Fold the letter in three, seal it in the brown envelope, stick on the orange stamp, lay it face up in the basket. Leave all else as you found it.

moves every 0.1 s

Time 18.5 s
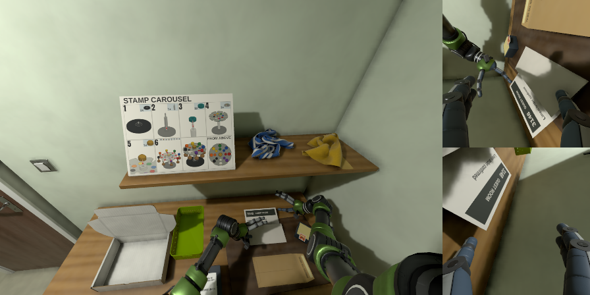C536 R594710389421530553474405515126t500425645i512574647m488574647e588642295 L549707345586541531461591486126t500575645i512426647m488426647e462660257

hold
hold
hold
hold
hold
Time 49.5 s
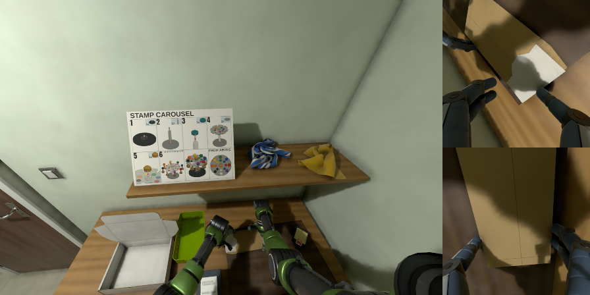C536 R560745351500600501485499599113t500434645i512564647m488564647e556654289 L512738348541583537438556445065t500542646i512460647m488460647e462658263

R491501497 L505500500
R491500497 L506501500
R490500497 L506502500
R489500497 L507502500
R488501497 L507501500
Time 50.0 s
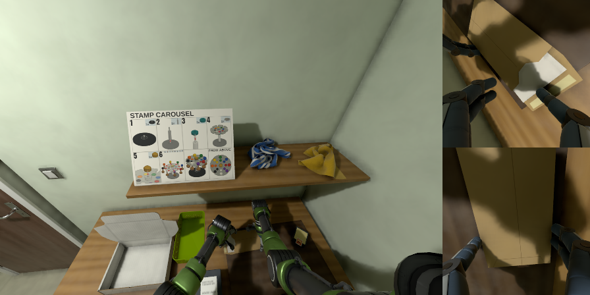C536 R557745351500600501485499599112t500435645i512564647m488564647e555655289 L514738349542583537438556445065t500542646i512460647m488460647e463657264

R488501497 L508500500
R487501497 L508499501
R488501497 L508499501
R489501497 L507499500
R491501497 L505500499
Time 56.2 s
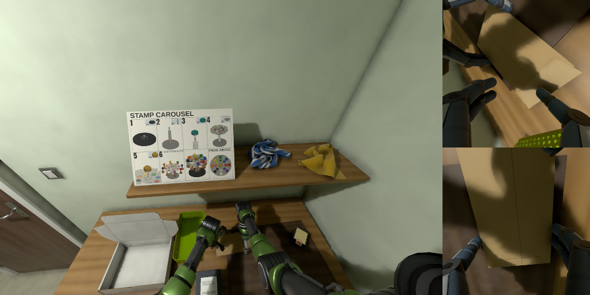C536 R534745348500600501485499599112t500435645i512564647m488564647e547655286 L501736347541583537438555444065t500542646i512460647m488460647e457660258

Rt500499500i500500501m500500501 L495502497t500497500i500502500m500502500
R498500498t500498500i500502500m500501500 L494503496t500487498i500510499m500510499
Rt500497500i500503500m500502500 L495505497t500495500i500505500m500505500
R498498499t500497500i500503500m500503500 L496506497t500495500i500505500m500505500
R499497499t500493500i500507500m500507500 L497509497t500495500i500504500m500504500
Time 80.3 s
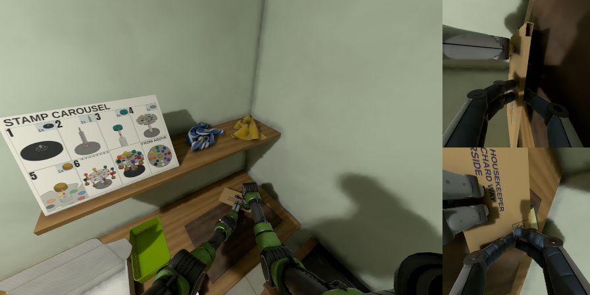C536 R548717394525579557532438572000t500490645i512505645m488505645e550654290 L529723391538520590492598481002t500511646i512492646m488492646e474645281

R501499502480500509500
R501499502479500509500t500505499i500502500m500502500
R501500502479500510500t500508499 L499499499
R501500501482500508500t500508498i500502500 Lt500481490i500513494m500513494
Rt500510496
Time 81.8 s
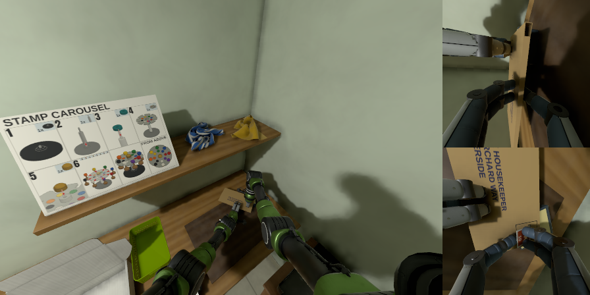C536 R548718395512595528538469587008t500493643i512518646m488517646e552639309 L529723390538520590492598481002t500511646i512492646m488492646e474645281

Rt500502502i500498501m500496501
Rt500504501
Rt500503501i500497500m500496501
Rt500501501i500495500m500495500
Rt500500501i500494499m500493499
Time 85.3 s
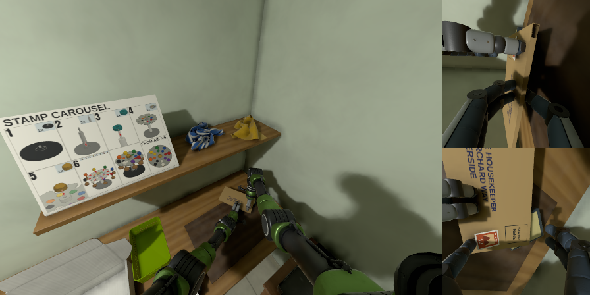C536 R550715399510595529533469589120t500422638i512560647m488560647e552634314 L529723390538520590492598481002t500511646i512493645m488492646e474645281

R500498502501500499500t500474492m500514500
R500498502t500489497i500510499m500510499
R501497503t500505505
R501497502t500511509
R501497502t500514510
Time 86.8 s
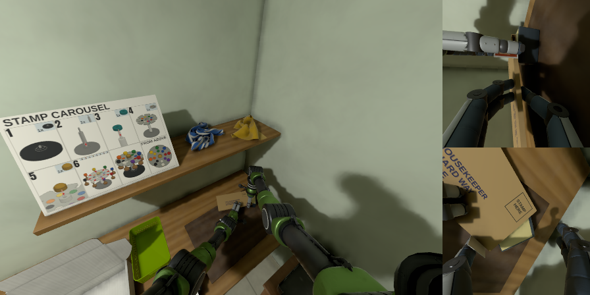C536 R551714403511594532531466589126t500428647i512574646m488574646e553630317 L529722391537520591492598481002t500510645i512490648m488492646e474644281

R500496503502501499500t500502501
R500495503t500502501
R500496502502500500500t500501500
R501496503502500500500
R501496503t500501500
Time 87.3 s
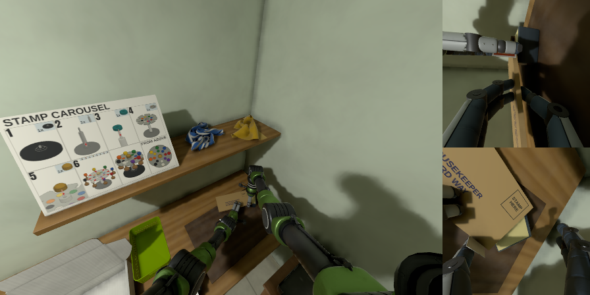C536 R552713405512593534531464588126t500426645i512574646m488574646e553630318 L529723391538520590492598481002t500510645i512489647m488492646e474645281

R501496503502500499500t500502501
R500495503
R500496502502500499500t500503502
R500496502
R500496502502501500500
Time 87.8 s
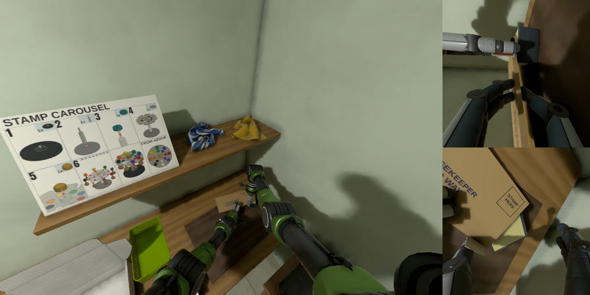C536 R552713406513593535531463588126t500424645i512574646m488574646e553629318 L529723391537520591492598481002t500510645i512489647m488492646e474644281

R501496502502501500500
R501496503t500505502 Li500518492m500511496
R501496502
R501496503502500499500
R500496502
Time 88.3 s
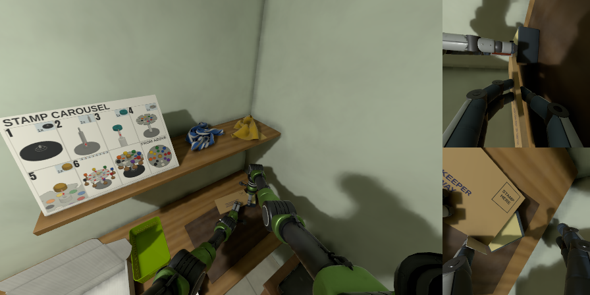C536 R553712408513592537531461587126t500425646i512574646m488574646e553628319 L529723391537520591492598481002t500510645i512489648m488492646e474645281

R500496503
R500496502
R501495503
hold
R501495503501501500500 Lt500481490i500519490
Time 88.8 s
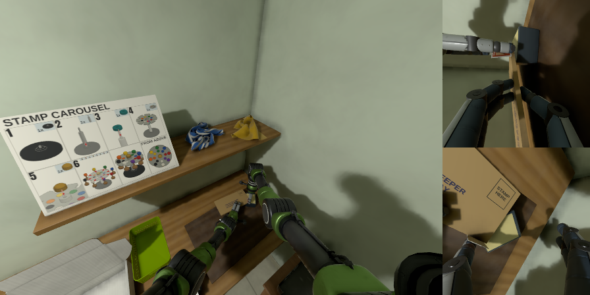C536 R553711409514592537530460587126t500425646i512574646m488574646e553627320 L529723391537520591492598481002t500509645i512489648m488492646e474645281

R500496502
R500496502
R500497500501500500500
R500497500
hold
hold
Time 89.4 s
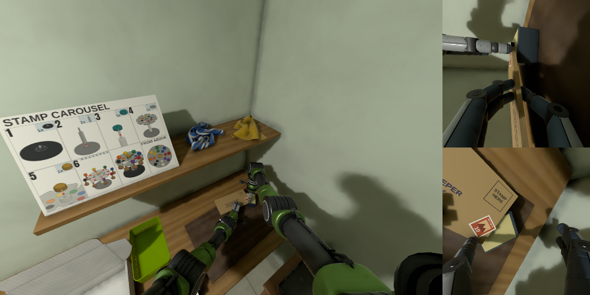C536 R554710410513592538531460586126t500425646i512574646m488574646e553625322 L529723391538520590492598481002t500510645i512490647m488491646e474645281

R500498499
Rt500502500
hold
hold
Rt500503501
Rt500501500
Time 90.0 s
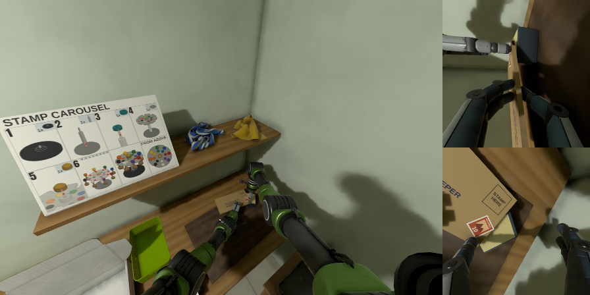C536 R554710411514591538531460586126t500427646i512574646m488574646e553624322 L529723390538520590492598481002t500510645i512490647m488491646e474645281

Rt500498500
hold
hold
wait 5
R499494498
R499490497
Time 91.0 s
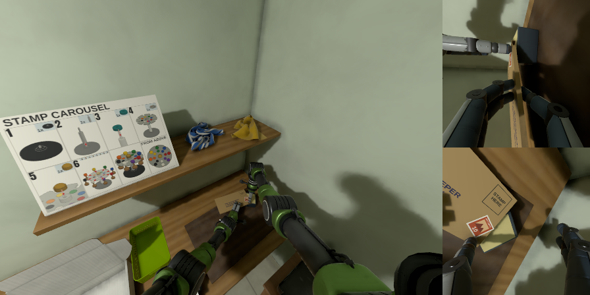C536 R554710411514591538531460586126t500425646i512574646m488574646e553624322 L529723390538520590492598481002t500510645i512490647m488491646e474645281

R499488496502496500500 L502498497
R500488494503493500500 L505498496
R500491493504489500500 L508498494
R501492493505488500500 L509498494
R501493492506485500500 L509499494
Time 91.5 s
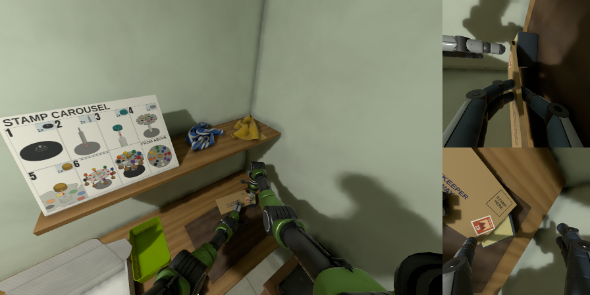C536 R554706409509590542523457587126t500425646i512574646m488574646e554633315 L531723389538520590492598481002t500510645i512490647m488491646e475644281

R501494491507483500500 L508499494
R500495490507481500500 L508498494
R500496491507480499500 L509498494
R501496491507480499500 L509498494
R501496491507480499500 L509498494
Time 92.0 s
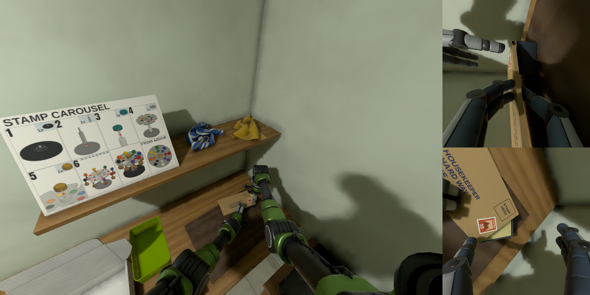C536 R554704407498586552500448586126t500425646i512574646m488574646e555642306 L535722388538520590492598482002t500510645i512490647m488491646e478643281

R501496490507480500500 L508499494
R501496491508480500500 L508499494
R501496491508480500500 L508498494
R501497492507481500500 L507498495
R500497493505486500500
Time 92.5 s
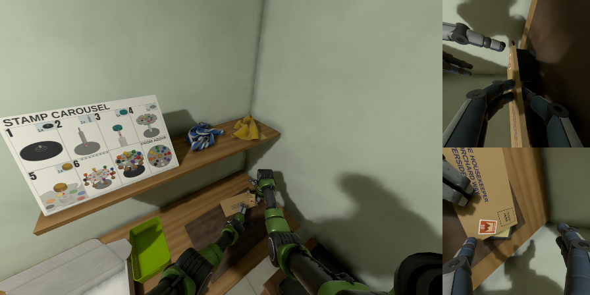C536 R554703404484581557480441578126t500425646i512574646m488574646e557648299 L538723386538520590492598481002t500510645i512490647m488491646e480642281

R500498496
hold
L499499498
hold
hold
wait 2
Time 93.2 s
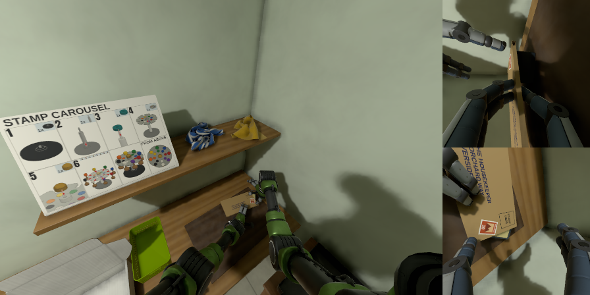C536 R555703403478579558473438574126t500425646i512574646m488574646e557649297 L539722386538520590492598482002t500510645i512490647m488491646e481641281

L499499497
hold
hold
L499498498
hold
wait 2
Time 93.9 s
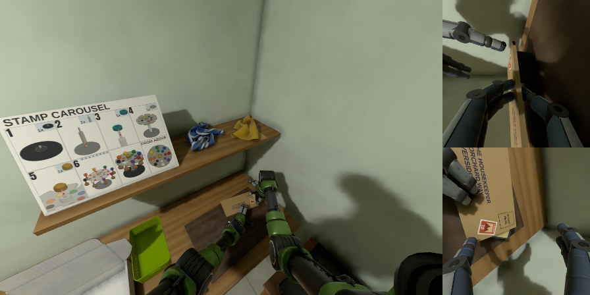C536 R555703403478579558473438574126t500425646i512574646m488574646e557649297 L539722386538520590492598481002t500510645i512490647m488491646e480642281

R496503503499500498500 Lt500482490
R494507507497500497500
R494509508
R496508505
R497505502
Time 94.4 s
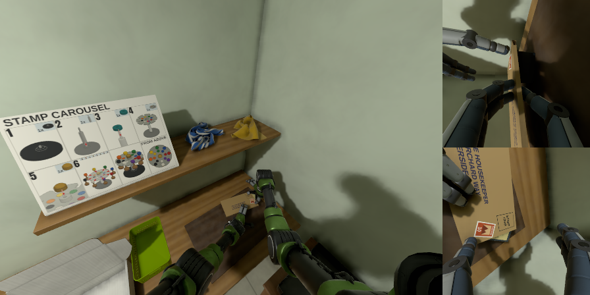C536 R553705405480581556471441575126t500425646i512574646m488574646e556646301 L539722386538520590492598481002t500510645i512490646m488491646e480642281

R498502502
R497500503
R496500506
R495500509
R495500511
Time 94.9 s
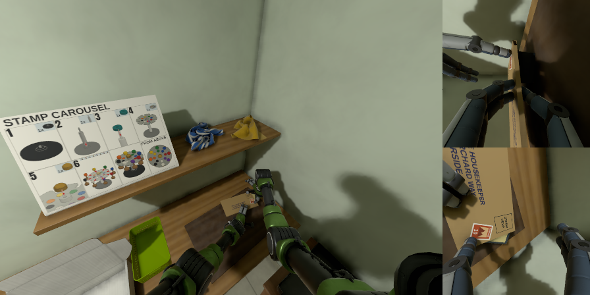C536 R552707408480581555471441576126t500425646i512574646m488574646e556645303 L539722386538520590492598481002t500510645i512491646m488491646e480642281

R495499512
R495499512
R496499511
R496499510
hold
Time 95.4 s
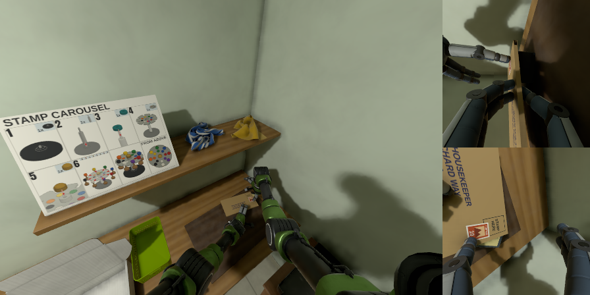C536 R551707413480581555471441576126t500425646i512574646m488574646e555640309 L539722386538520590492598481002t500510645i512491646m488491646e480642281

hold
hold
hold
R499498497500501501500
R499498496501501501500
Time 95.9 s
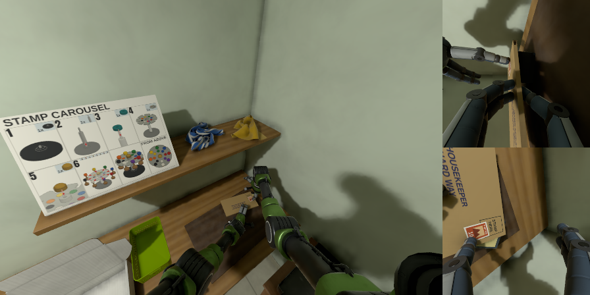C536 R550707414480581555471441576126t500425646i512574646m488574646e555639310 L539722386538520590492598481002t500510645i512491646m488491646e480642281

R496498495
R493499495501501501500
R492499498
R493499502
R494499506
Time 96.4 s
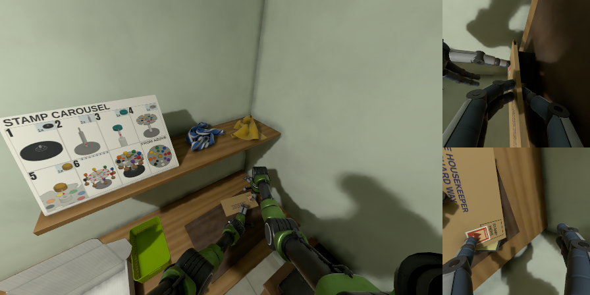C536 R549707413480580556473440576126t500425646i512574646m488574646e555640309 L539722386538520590492598481002t500510645i512491646m488491646e480642281

R494499509
R494499511
R493499511
R494499510
R494499508
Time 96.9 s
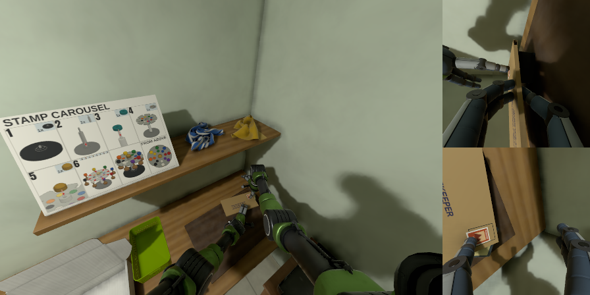C536 R546707418480580556473441576126t500425646i512574646m488574646e554634314 L539722386538520590492598481002t500510645i512491646m488491646e480642281

R496499506
R497499504
R498499502
Rt500501500
hold
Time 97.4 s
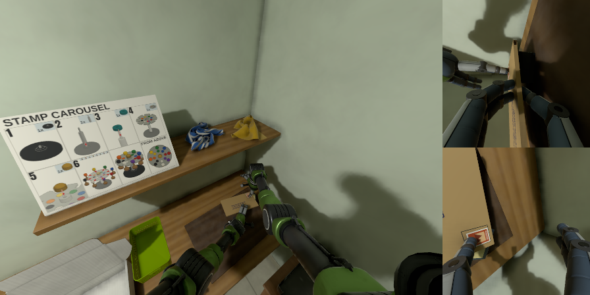C536 R546707420480580556473441576126t500425645i512574646m488574646e553631317 L539722386538520590492598481002t500510645i512491646m488491646e480642281

hold
hold
R500497497
R500496498
R499494502
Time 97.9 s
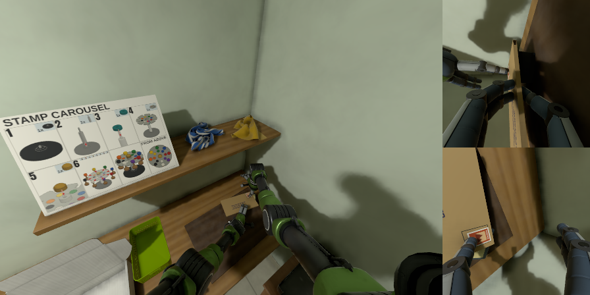C536 R546707419480580556473440576126t500425645i512574646m488574646e553631317 L539722386538520590492598481002t500510645i512491646m488491646e480642281

R497494507
R496496510
R496499510
R497502507
R498503502
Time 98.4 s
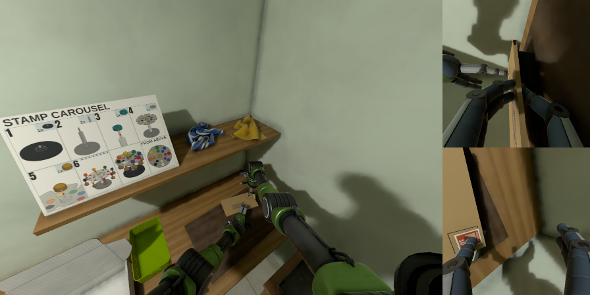C536 R545707424480580556473440576126t500425645i512574646m488574646e553622323 L539722386538520590492598481002t500510645i512491646m488491646e480642281

R499503498
R499503495
R499503495e499481511
Rt500499500e499474513
hold
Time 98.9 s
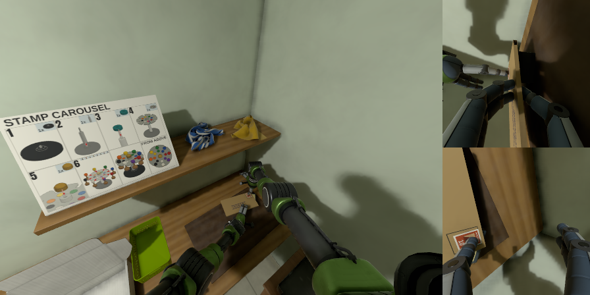C536 R545707424480581556473441576126t500426646i512574646m488574646e553614328 L539722386538520590492598481002t500510645i512491646m488491646e480642281

hold
Rt500497499
hold
hold
R499499498e500521490
R499495499t500496498e501537479
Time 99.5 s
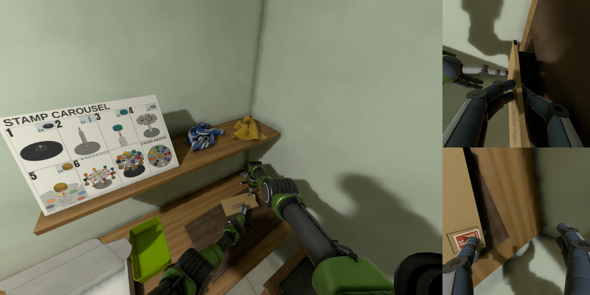C536 R545707424481581555473441576126t500426646i512574646m488574646e553611330 L539722386538520590492598481002t500510645i512491646m488491646e480642281

R501489502505503501500e502550473
R504485507509506502500e503544474
R506485512512510503500t500501500
R508489517512513503500
R506496517510512502500t500502501
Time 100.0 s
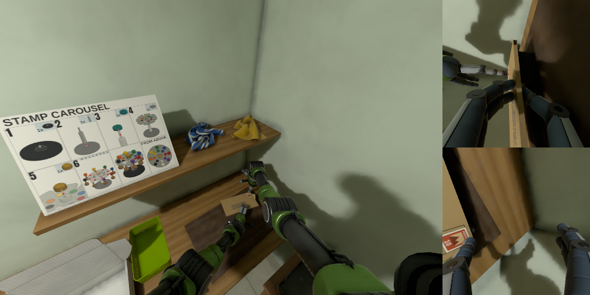C536 R546703428484574565481433572126t500424645i512574646m488574646e553626321 L539722386538520590492598481002t500510645i512491646m488491646e480642280

R504501515507510502500
R502502508
hold
R500499498 Lt500482491i500517492m500513495
hold
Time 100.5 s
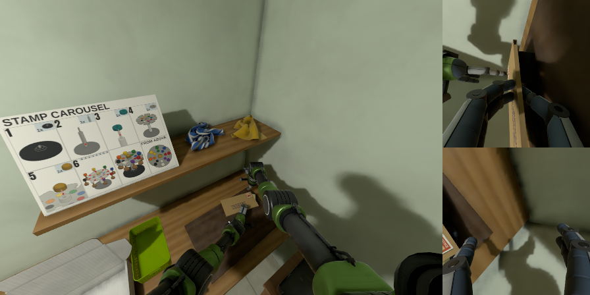C536 R548704433488570570488429569126t500425646i512574646m488574646e553620324 L539722386538520590492598481002t500510645i512491646m488491646e480642280

hold
hold
hold
hold
R501499493504501500500 Lt500483492i500516493m500512495
R503500488508501501500 Lt500486494i500514494m500509496
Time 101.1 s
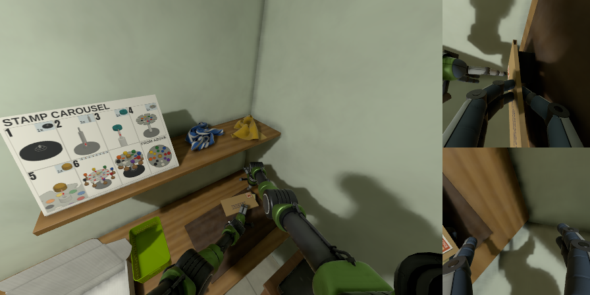C536 R548704433488570571488428569126t500425646i512574646m488574646e553621324 L539722386538520590492598481002t500510645i512491646m488491646e480642280

R503502485508501501500 Lt500488495i500512495m500508497
R502502488 Lt500488495m500507498
R502501492 Lt500489495i500511495
R504502494500501500500 Lm500506498
R508501494498501500500 Lt500489496i500510496
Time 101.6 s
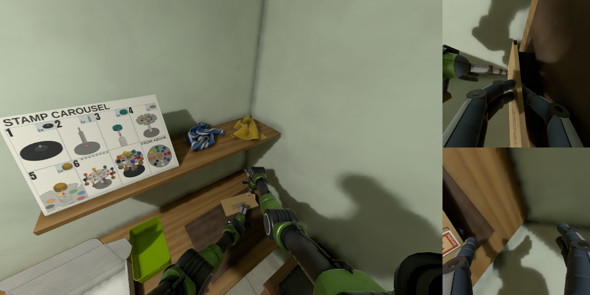C536 R549705430488565575490424564126t500425646i512574646m488574646e554634314 L539722386538520590492598481003t500511645i512491646m488491647e480642281

R513500493497502500500 Lt500490496
R518500491497502499500
R521500488497503499500
R522500486497503499500t500498499 Li500509496
R521500485497504499500
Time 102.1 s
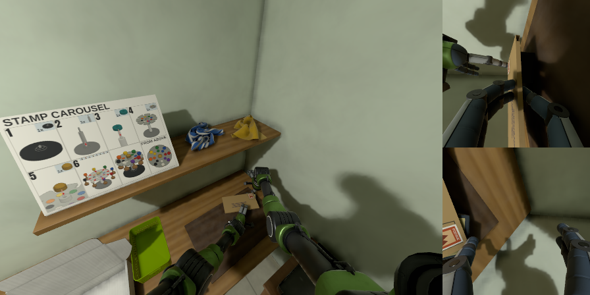C536 R555705427491567573491426567126t500427646i512574646m488574646e557636312 L539722386538520590492598481003t500511645i512491646m488491647e480642280

R520500484497503500500
R519500484497503500500t500496498
R518501483497503500500t500495498
R516500483497503499500
R514500482497503499500 Li500507498
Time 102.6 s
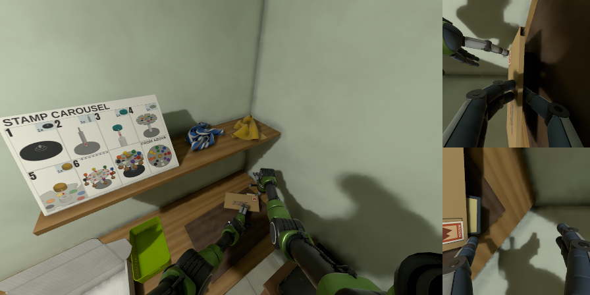C536 R564706421494570571494429570126t500427646i512574646m488574646e560640308 L539722386538520590492598481003t500511646i512492645m488491647e480642280

R512500482498503499500t500494497
R509500484
R506500487499502500500t500494497
hold
R501500495
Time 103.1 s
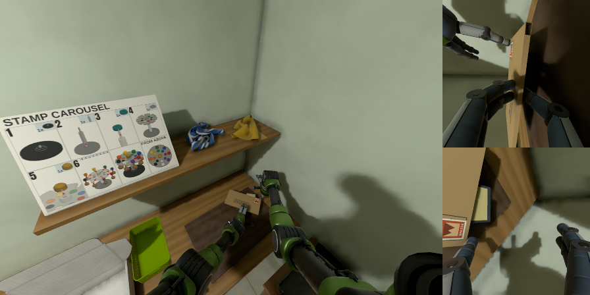C536 R568706416497572570496430572126t500426646i512574646m488574646e561644303 L539722386538520590492598481003t500511646i512491646m488491647e480642281

Rt500494497
hold
Rt500493497
hold
R499498498 Lt500486494i500509497m500510496
R499493499 Lt500481490i500513495m500515493
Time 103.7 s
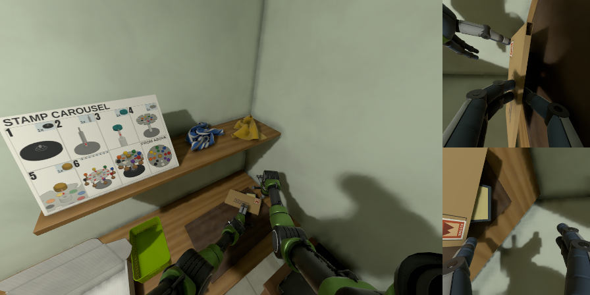C536 R569706416497572570496430572126t500425645i512574646m488574646e561644303 L539722386538520590492598481003t500511645i512491646m488491647e480642281

R500486498t500494498 L499498499501500499500
R501479496 L498496499504500498500t500481490
R502475494 L497495500508499497500
R505474489t500504501 L496494497511499496500e507489510
R509476478t500505502 L494489493514498494500e498506493
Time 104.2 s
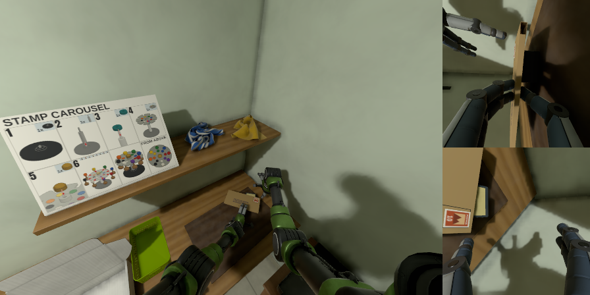C536 R570698413497572569496431572126t500421644i512574646m488574646e561646302 L538721386538511592495599490002t500509645i512491646m488491647e481640282

R513479469t500505502 L489484488515495492500i500515494
R515484464 L481476483514491492500
R515488464 L473470479513487492500
R513493468 L465466474510484493500
R511496473 L459465471508481493500
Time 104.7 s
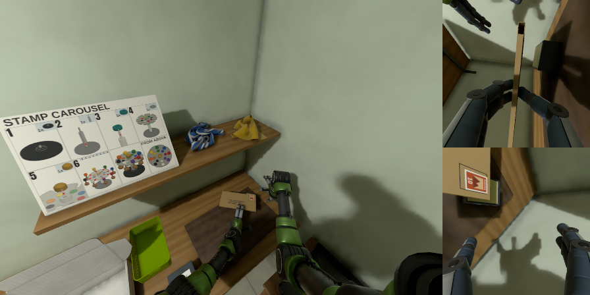C536 R575693402497572569497430572126t500425645i512574646m488574646e562653291 L532713381527493596504600506001t500509644i512490647m488491647e472654267

R507499481 L456469470506479494500
L455474469503478494500t500484492i500516493m500515493
L460482473502479495500
L466488477501483496500
L478493484501488497500
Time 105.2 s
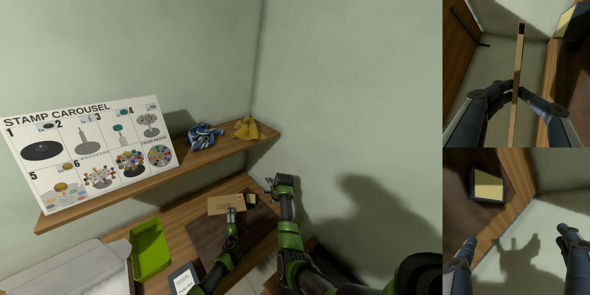C536 R577693398497572569497431572126t500425646i512574646m488574646e563655287 L514703370498488599509599512001t500509644i512491647m488491647e462662250

L487496491
hold
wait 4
L499500499
Lm500516492
L499500500
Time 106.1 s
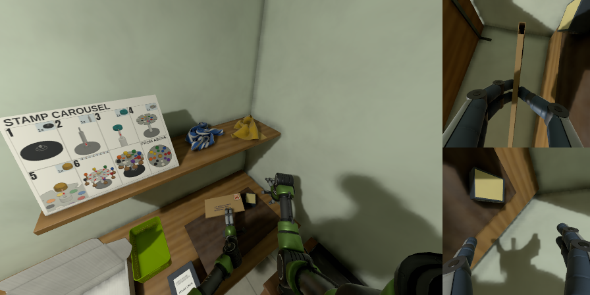C536 R577694398497572569497431572126t500425646i512574646m488574646e563655287 L512703368494488599510599513001t500509644i512491647m488491647e461662249

hold
hold
hold
L488495495498493497500
L476491491496486494500
L466487487495480492500
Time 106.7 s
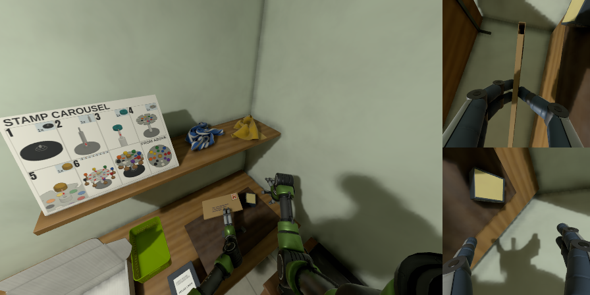C536 R577694398497572569497431572126t500425646i512574646m488574646e563655287 L508702367485491598512599511001t500509644i512491647m488491647e461662248

L462486486494478491500
L461486486494477491500
L461487487494477491500
L460488487495477491500
L460488488495477491500
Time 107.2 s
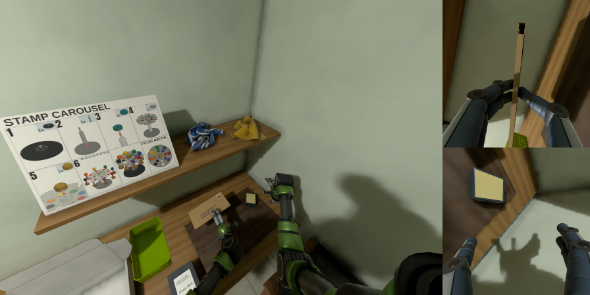C536 R577694398497572569497431572126t500425646i512574646m488574646e563655287 L492697362455502590521597509001t500509644i512491647m488491647e458663245

L460489488495477490500t500485493i500516492
L459489488494477490500
L459490489494477490500
L458490489494477491500
L458490489494477491500
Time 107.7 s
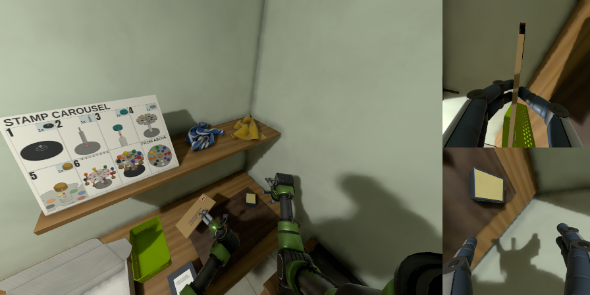C536 R577693398497572569497431572126t500425646i512574646m488574646e563655287 L475694358431516571532594509001t500509644i512491646m488491647e457663246

L458491489494477491500
L457492489494477491500
L456493490494476491500
L456494490494477491500
L455494490494477491500
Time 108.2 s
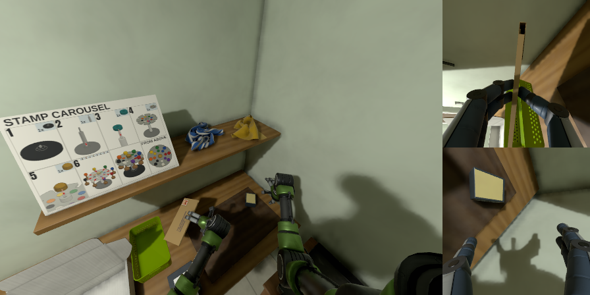C536 R577694398497572569497431572126t500425646i512574646m488574646e563655287 L459691353417529547539591512001t500509644i512491646m488491647e456663250

L455495489494477490500
L454495489494477490500
L454496489495477491500m500517491
L454497490494477491500
L453498490494477491500
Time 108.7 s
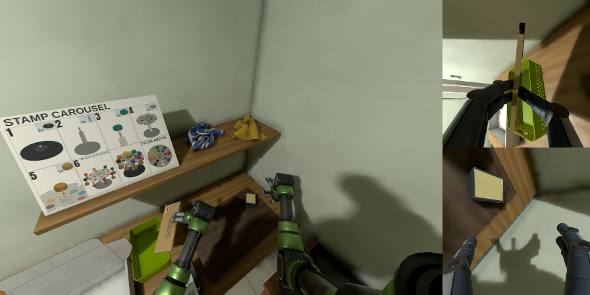C536 R577694398497572569497431572126t500425646i512574646m488574646e563655287 L442690349412543517546587518001t500509644i512491646m488491647e454662255

L453498489494477491500
L452499489494477491500
L452500489494477491500
L451501488494477490500
L452501488495478491500
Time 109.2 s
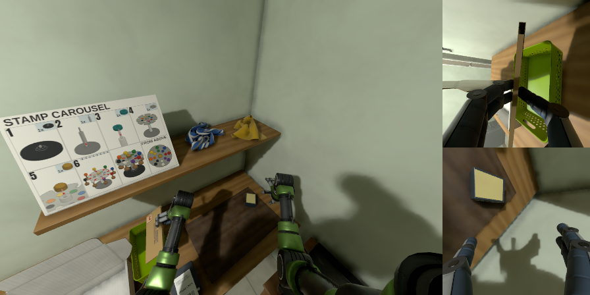C536 R577693397497572569497431572126t500425646i512574646m488574646e563655287 L421691343419556482550582527001t500509644i512491646m488491647e450659262

L458502489495481492500
L467501492496485494500
L480501494497490496500
L490499496499495498500
hold
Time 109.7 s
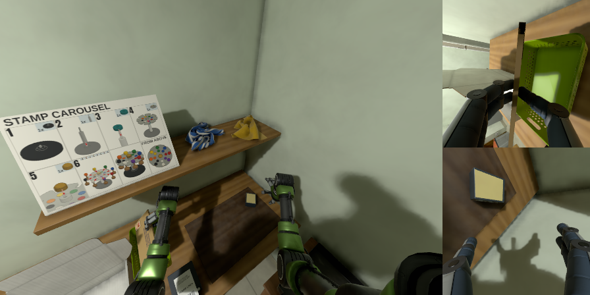C536 R578693397497572569496431572126t500425646i512574646m488574646e563655287 L411691340427560467551580533001t500509644i512491646m488491647e445657268

hold
L500500499
R500499499
L496507497502500498500
L490519492505500493500
